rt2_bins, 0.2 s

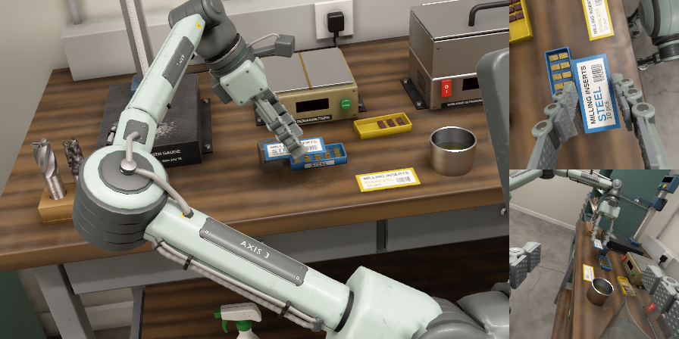R 391 -120 221, 13 99 -7, 98 -11 19, 116. L 515 304 90, 0 -47 -88, -100 1 0, 44. Camera -320 373 627, 82 0 -58, -8 -99 -11

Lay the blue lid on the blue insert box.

0 128 128 128 128 128 128 0 135 124 128 128 128 128 178
